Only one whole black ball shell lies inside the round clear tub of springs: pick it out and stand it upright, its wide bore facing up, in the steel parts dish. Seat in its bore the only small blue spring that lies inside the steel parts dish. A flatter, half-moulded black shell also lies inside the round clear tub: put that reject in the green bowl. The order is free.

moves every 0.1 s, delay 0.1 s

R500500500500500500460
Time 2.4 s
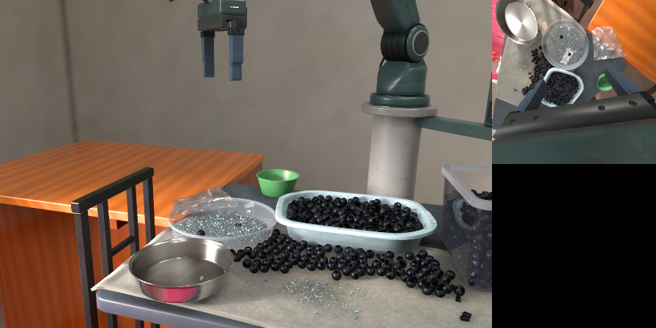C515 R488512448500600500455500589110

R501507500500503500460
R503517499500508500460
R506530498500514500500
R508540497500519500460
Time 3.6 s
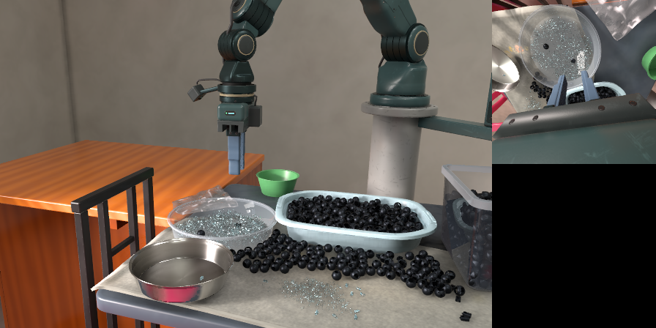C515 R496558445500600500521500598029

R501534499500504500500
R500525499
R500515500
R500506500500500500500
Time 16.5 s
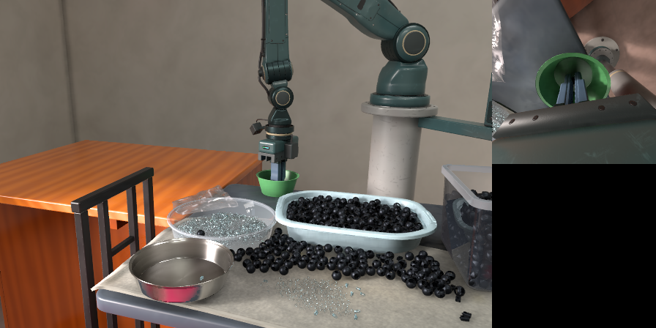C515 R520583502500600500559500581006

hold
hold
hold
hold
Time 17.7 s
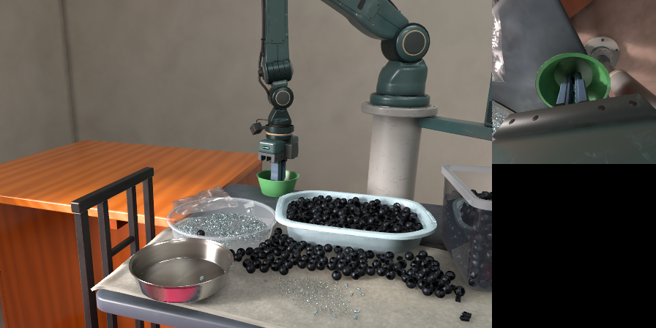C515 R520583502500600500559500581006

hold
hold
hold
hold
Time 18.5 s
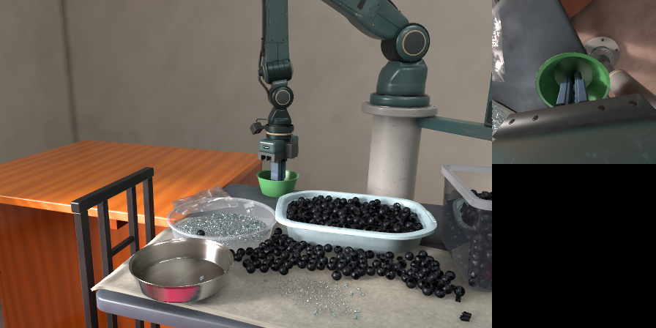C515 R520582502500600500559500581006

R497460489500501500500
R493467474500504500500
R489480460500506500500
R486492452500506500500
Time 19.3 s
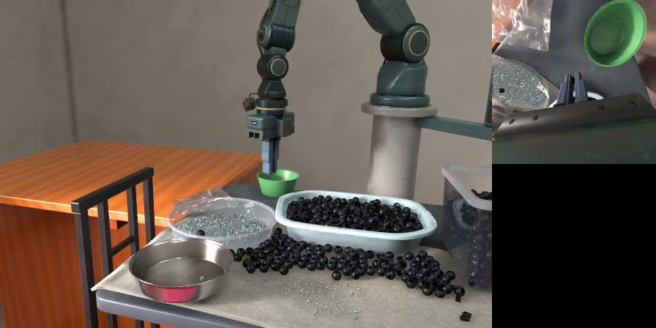C515 R512565477500600500568500573006

R485501450500506500500
R485500450499507500500
R486499450499507500500
R486500450500506500500
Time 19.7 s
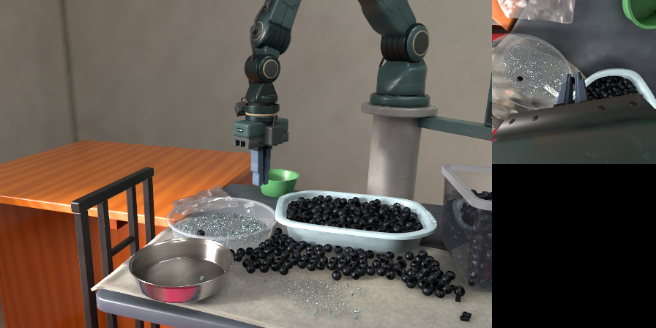C515 R506566456500600500575500566006

R486500450500506500500
R485502450500506500500
R486506452499506500500
R489518461499505500500
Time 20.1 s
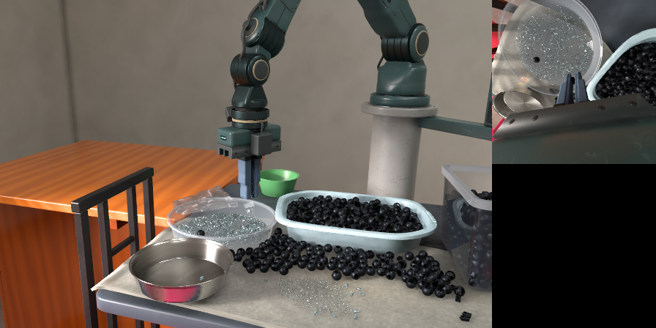C515 R501566435500600501581499559006

R492530473499504501500
R496533487
R499529496
R500521499500500500500
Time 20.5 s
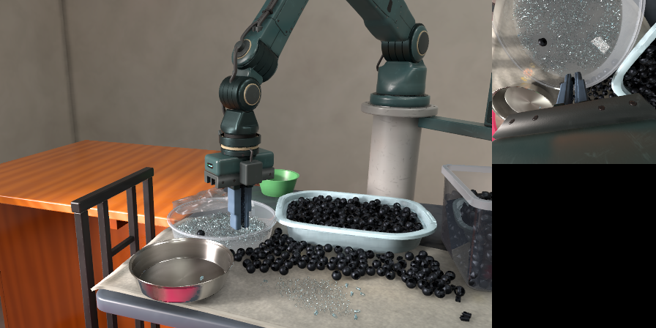C515 R497576423500600500584500554006

R500514500
R500506500
hold
hold
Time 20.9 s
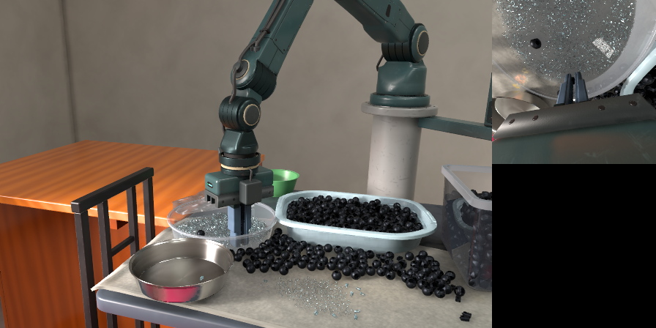C515 R497582423500600500584500554006

hold
R500500500500500500510
R500500500500500500506
hold
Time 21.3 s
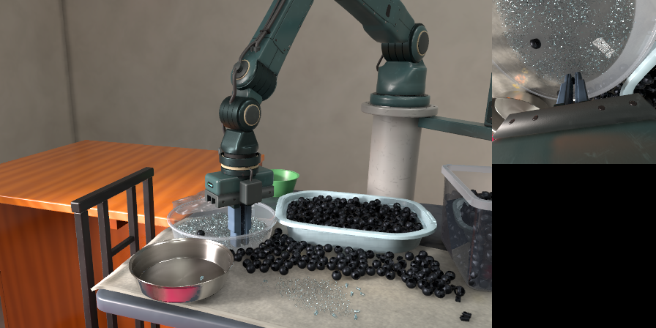C515 R497582423500600500584500554006

hold
hold
hold
hold
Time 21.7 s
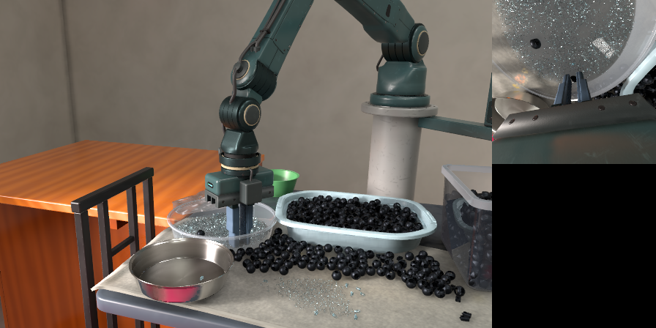C515 R497582423500600500584500554012

hold
hold
hold
hold
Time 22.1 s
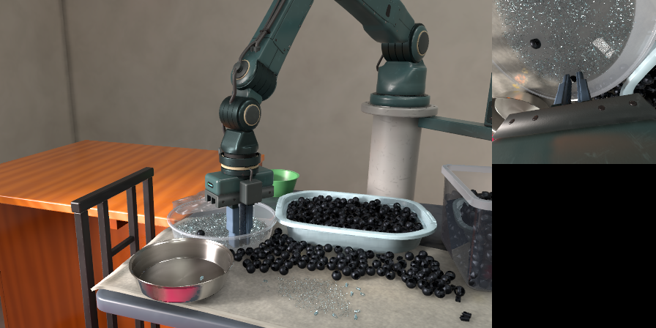C515 R497582423500600500584500554012

hold
hold
hold
hold
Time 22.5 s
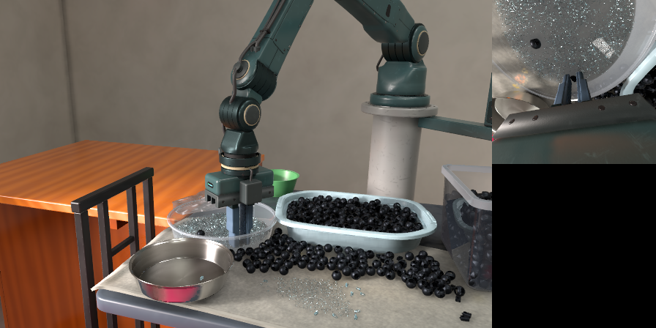C515 R497582423500600500584500554012

hold
hold
hold
hold
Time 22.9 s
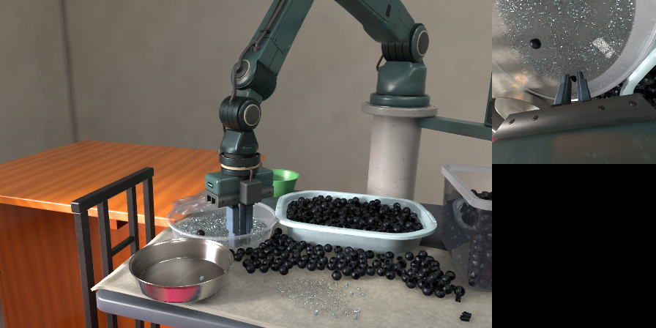C515 R497582423500600500584500554012

hold
hold
hold
hold
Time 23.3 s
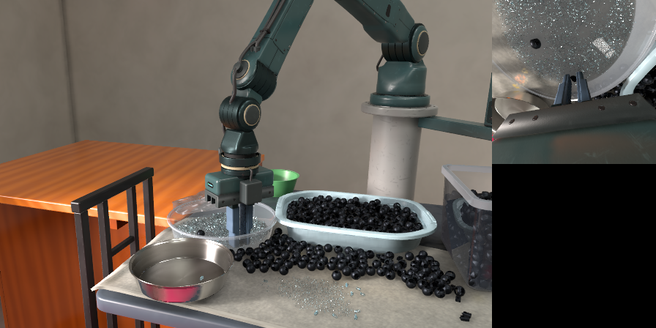C515 R497582423500600500584500554012

hold
hold
hold
hold
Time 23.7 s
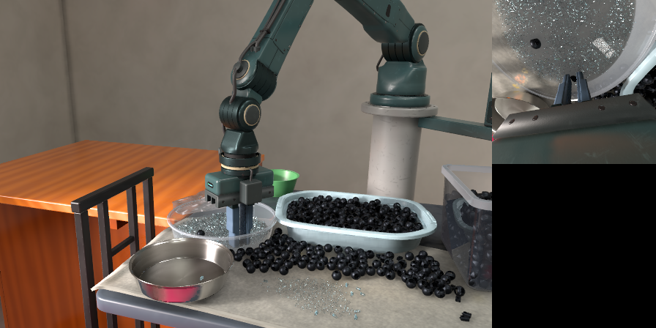C515 R497582423500600500584500554012

hold
hold
hold
hold
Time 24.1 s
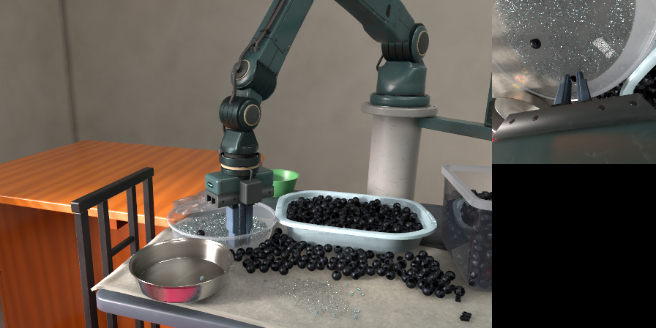C515 R497582423500600500584500554012

hold
hold
hold
hold
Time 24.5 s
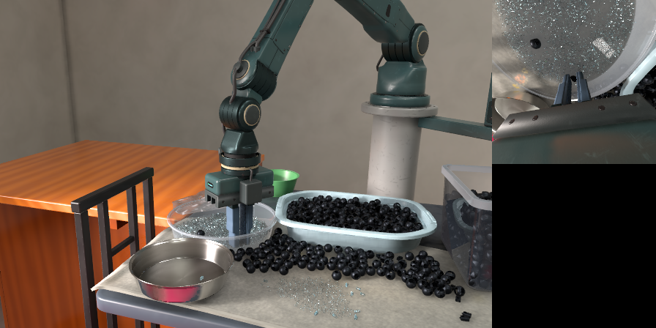C515 R497582423500600500584500554012

hold
hold
hold
hold
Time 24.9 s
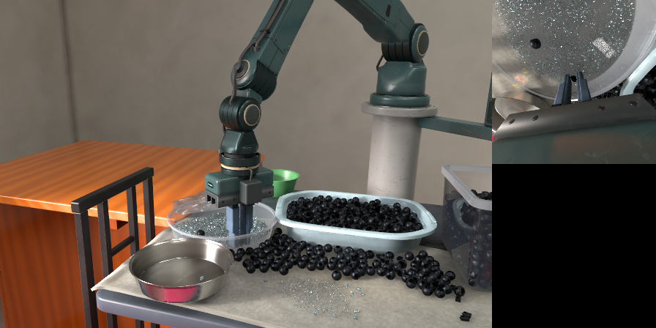C515 R497582423500600500584500554012

hold
hold
hold
hold
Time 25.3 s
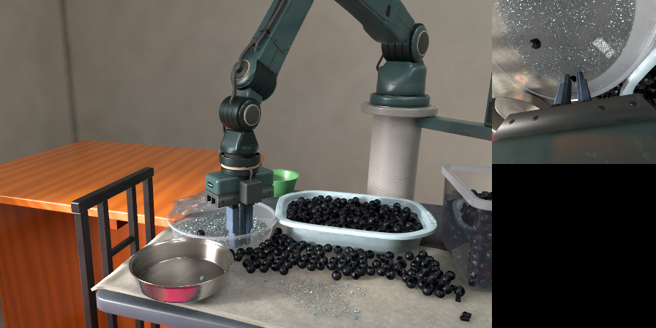C515 R497582423500600500584500554012

hold
hold
hold
hold
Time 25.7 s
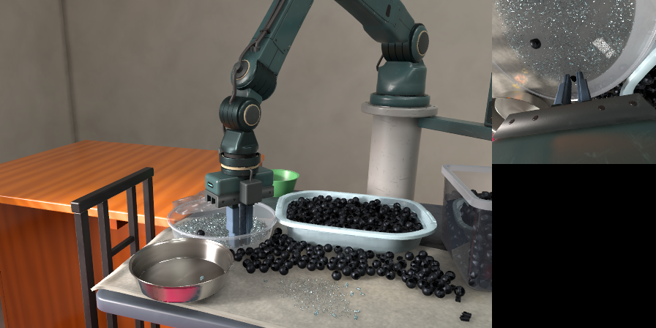C515 R497582423500600500584500554012

hold
hold
hold
R499500500500500500497
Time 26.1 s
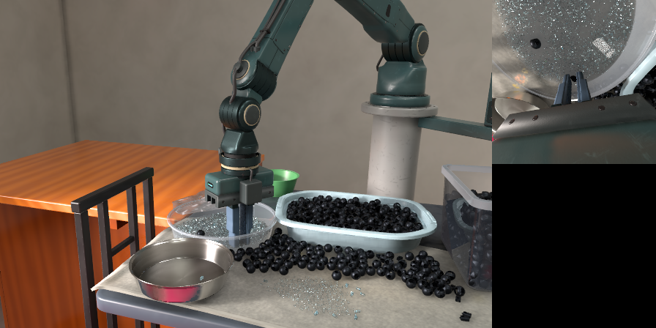C515 R497582423500600500584500554012

hold
hold
hold
hold
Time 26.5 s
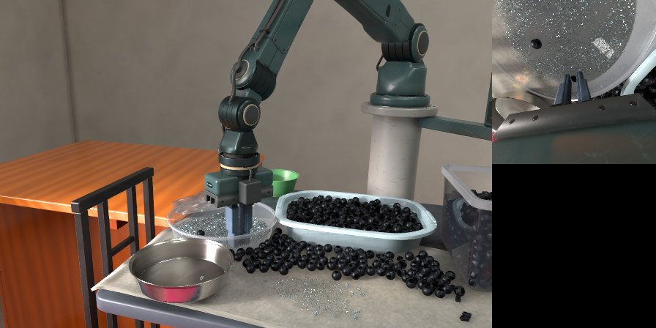C515 R497582423500600500584500554012

R501500500500500500497
hold
hold
hold
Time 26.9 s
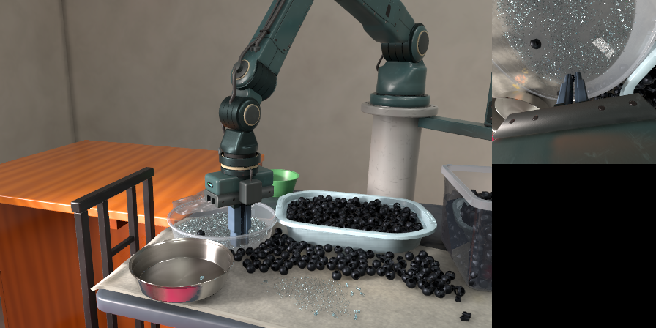C515 R497582423500600500584500554006

hold
R500487500500500500508
R499475500
R499472500
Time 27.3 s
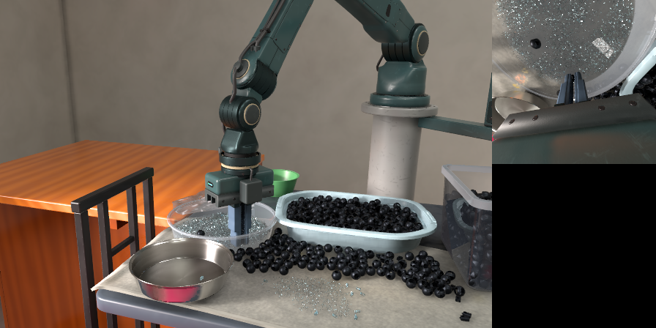C515 R497581423500600500584500554006

R500478501
R501487500
hold
R500500500
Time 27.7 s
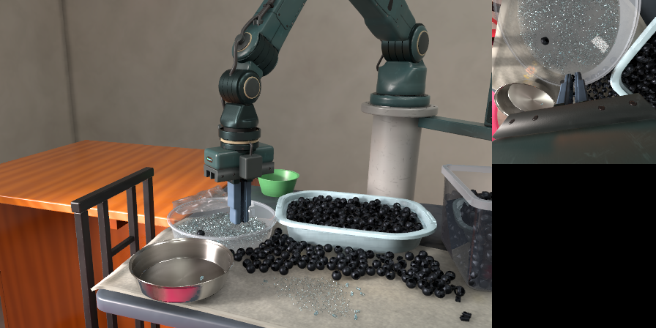C515 R497571423500600500584500554006

hold
hold
hold
hold
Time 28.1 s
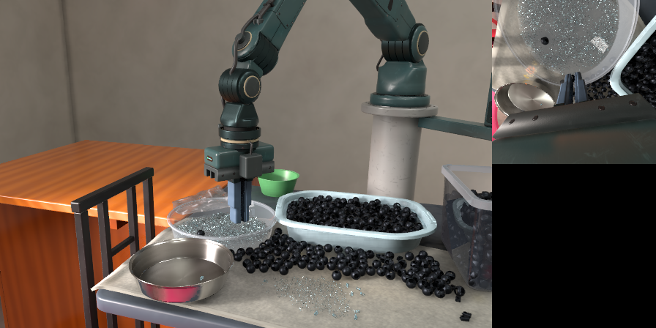C515 R497571423500600500584500554006

hold
hold
hold
hold
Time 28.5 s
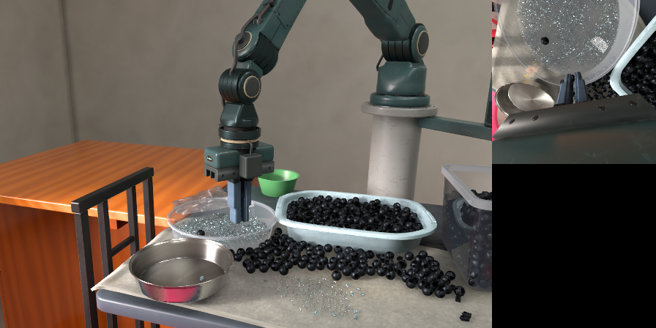C515 R497571423500600500584500554006

hold
hold
hold
hold
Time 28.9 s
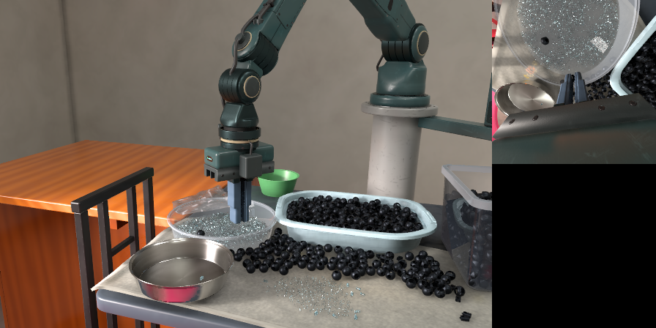C515 R497571423500600500584500554006

hold
hold
hold
hold
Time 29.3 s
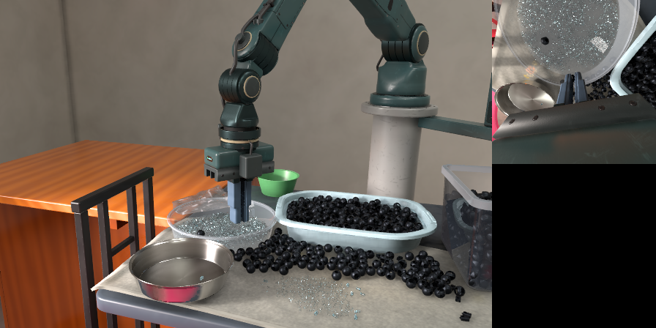C515 R497571423500600500584500554006

hold
hold
hold
hold
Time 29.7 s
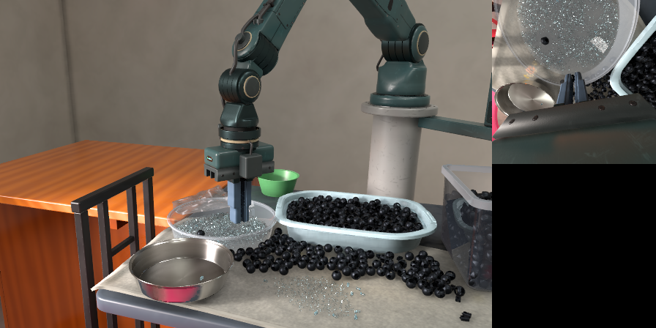C515 R497571423500600500584500554006

hold
hold
hold
hold
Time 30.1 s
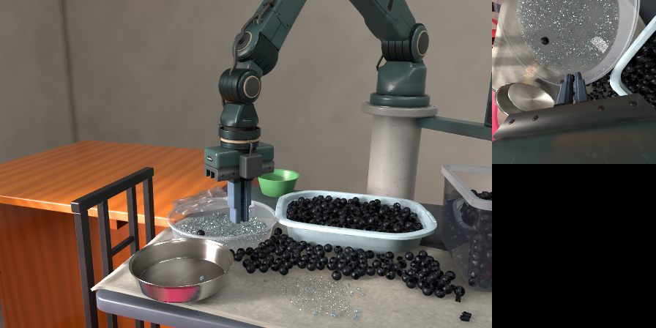C515 R497571423500600500584500554006

hold
hold
hold
hold
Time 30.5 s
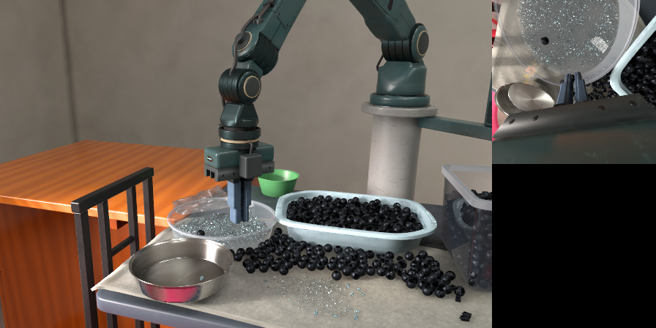C515 R497571423500600500584500554006

hold
hold
hold
hold
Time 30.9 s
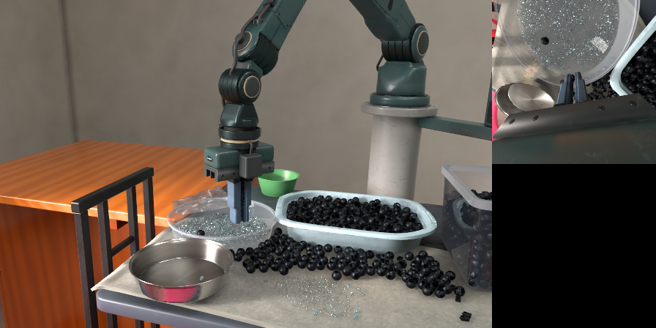C515 R497571423500600500584500554006

hold
hold
hold
hold
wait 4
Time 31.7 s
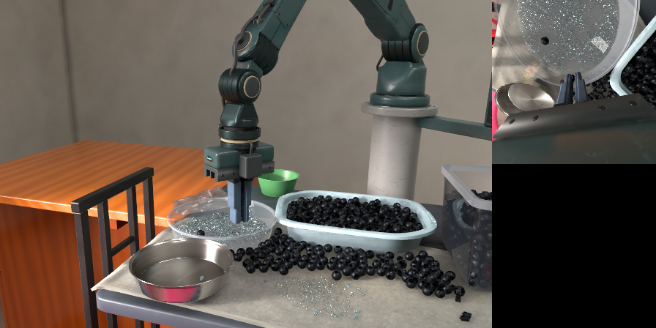C515 R497571423500600500584500554006

hold
hold
hold
hold
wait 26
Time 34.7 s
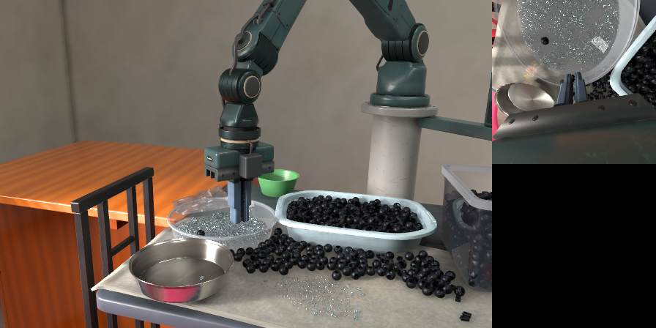C515 R497571423500600500584500554006

hold
hold
hold
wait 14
R499509500
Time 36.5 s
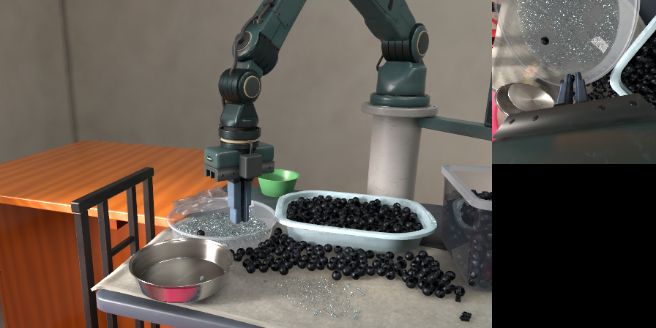C515 R497571423500600500584500554006

R499517499
R499522499
R499520499
R499516500
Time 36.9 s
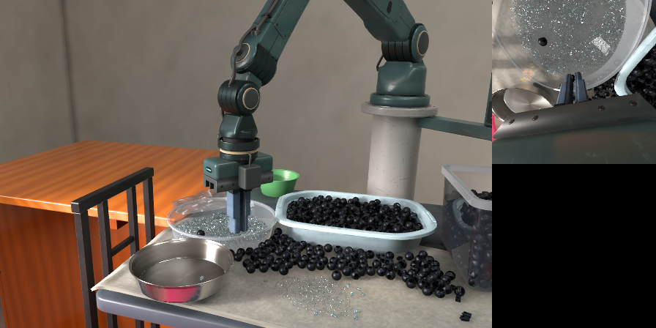C515 R497577423500600500584500554006

R499511500
R500507500
hold
R500500500
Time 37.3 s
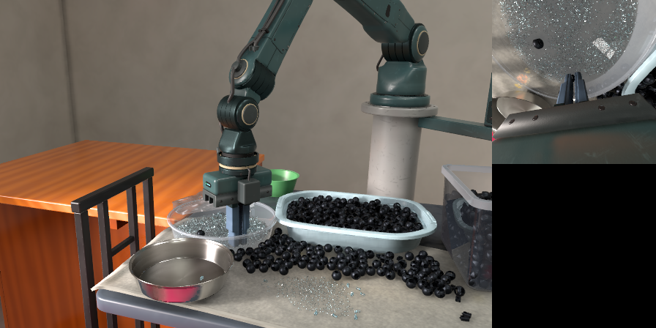C515 R496582423500600500584500554006

hold
hold
hold
hold
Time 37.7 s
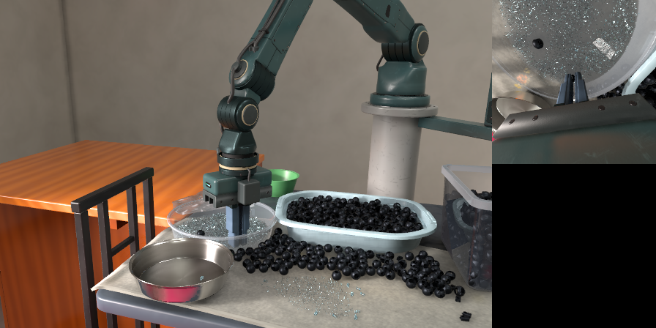C515 R496582423500600500584500554006

hold
hold
R500500500500500500510
R500500500500500500505
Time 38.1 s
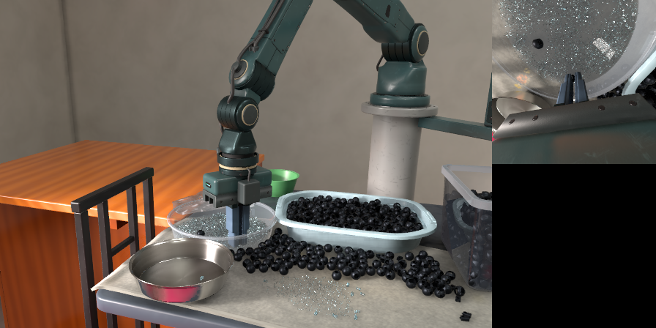C515 R496582423500600500584500554006

hold
hold
hold
hold
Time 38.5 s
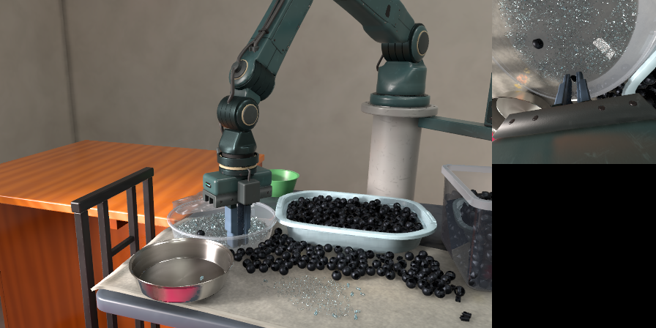C515 R496582423500600500584500554011

hold
hold
R500500500500500500497
R500500500500500500508
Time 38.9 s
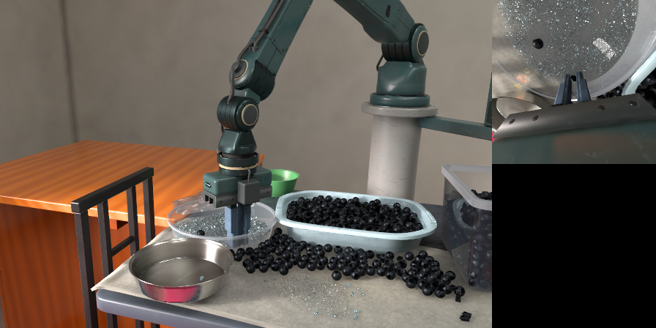C515 R496582423500600500584500554011

hold
hold
R500500500500500500497
R500500500500500500497
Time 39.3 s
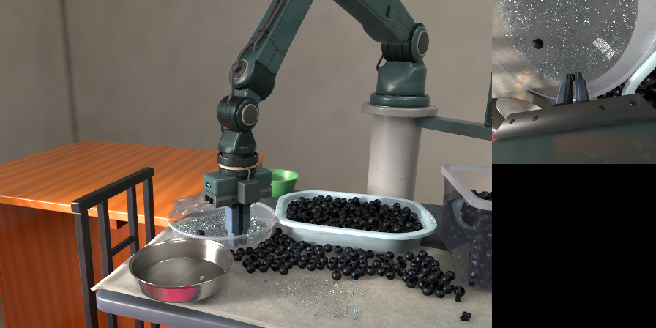C515 R496582423500600500584500554009

hold
hold
hold
hold
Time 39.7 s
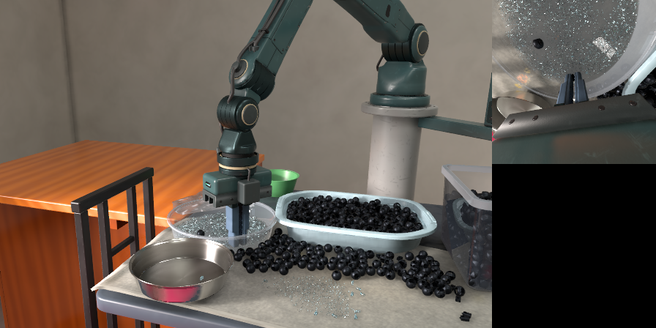C515 R496582423500600500584500554006

hold
hold
R500500500500500500508
hold
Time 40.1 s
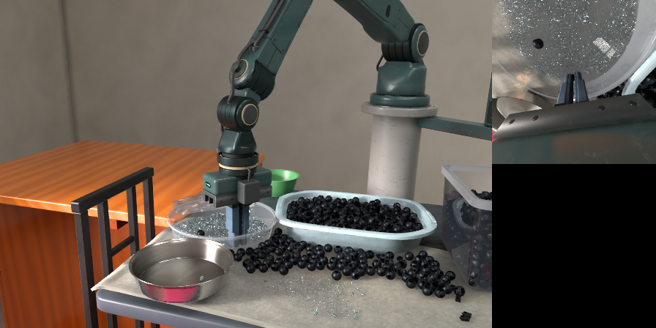C515 R496582423500600500584500554006

hold
hold
hold
hold
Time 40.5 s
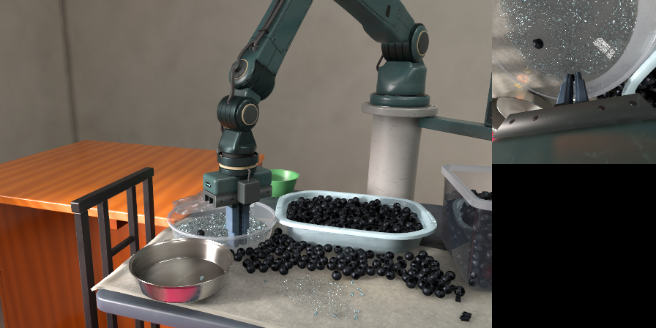C515 R496582423500600500584500554006

hold
hold
hold
hold
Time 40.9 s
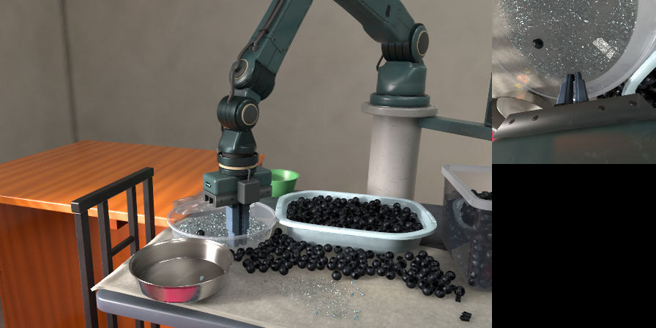C515 R496582423500600500584500554006

hold
hold
hold
hold
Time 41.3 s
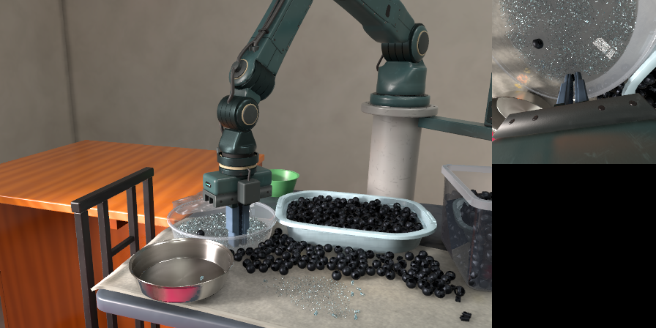C515 R496582423500600500584500554006

hold
hold
hold
hold
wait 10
